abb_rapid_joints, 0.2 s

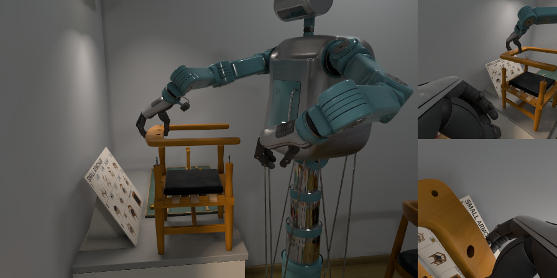R joints 80 -14 -78 39 28 -92 55, 593 -28 1150, -9 -39 -91, 97 -22 0, 53, tips 14 12 125, 24 81 125, 6 81 125. L joints 46 64 -23 47 114 -100 -44, 404 493 1174, -29 -53 -80, -83 55 -6, 8, tips 15 -35 124, 24 -58 125, 6 -59 125. Torso joints 491. Base. Camera 759 1133 1387, -29 -93 -22, -95 30 -1
T_ROB_R: MoveAbsJ [79.9,-13.6,-77.5,39.5,28.2,-92.5,55.3], vmax, fine, tool0;
T_ROB_R: g_MoveTo 53.4;
T_ROB_R: Set_thumb [14.3,12.4,124.6];
T_ROB_R: Set_index [23.5,80.8,125.4];
T_ROB_R: Set_middle [6.3,81.0,125.4];
T_ROB_L: MoveAbsJ [45.8,63.9,-23.1,47.1,113.7,-99.8,-43.6], vmax, fine, tool0;
T_ROB_L: g_MoveTo 8.2;
T_ROB_L: Set_thumb [14.9,-35.3,124.3];
T_ROB_L: Set_index [23.6,-58.3,125.1];
T_ROB_L: Set_middle [6.1,-58.5,125.4];
Set_torso [491.4];
Set_base [0.0,0.0,0.0];

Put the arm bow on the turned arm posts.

T_ROB_R: MoveAbsJ [79.0,-14.3,-81.4,36.7,30.9,-89.4,57.2], vmax, fine, tool0;
T_ROB_R: g_MoveTo 38.8;
T_ROB_R: Set_thumb [16.7,52.5,113.5];
T_ROB_R: Set_index [21.8,59.1,121.4];
T_ROB_R: Set_middle [5.5,61.3,120.3];
T_ROB_L: MoveAbsJ [45.6,64.0,-23.0,47.4,113.8,-99.7,-43.5], vmax, fine, tool0;
T_ROB_L: Set_thumb [14.8,-34.8,123.7];
T_ROB_L: Set_index [23.6,-58.5,125.1];
T_ROB_L: Set_middle [6.1,-58.9,124.8];
Set_base [0.0,-0.1,0.0];
